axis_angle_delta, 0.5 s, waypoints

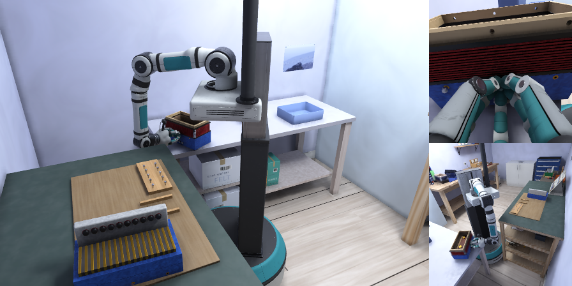R 339 -268 730, -55 -81 -21, -31 43 -85, 6, tips 0 -10 148, 11 -3 148, 6 10 150, -7 10 149, -11 -4 149. Base. Camera -60 1386 1510, 10 -89 -44, -99 -11 -1

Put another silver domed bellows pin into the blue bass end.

position: 0.0 0.0 -0.2; rotation: 0.89 -0.46 0.00 0.1; gripper: 2.0; thumb: 0.0 -0.9 -0.2; index: 0.6 -0.3 -0.1; middle: 0.3 0.5 -0.3; ring: -0.3 0.4 -0.1; little: -0.6 -0.2 -0.1
base: 0.0 0.0 0.0
